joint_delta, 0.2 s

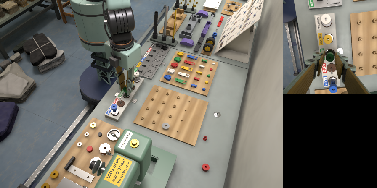R joints 48 42 119 1 19 -125, 473 -493 862, 0 0 -100, 97 -24 0, 33. Torso joints 149. Base. Camera 817 -1062 1590, -27 59 -76, 91 42 0

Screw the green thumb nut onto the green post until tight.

R500500500500500515486 B500500500
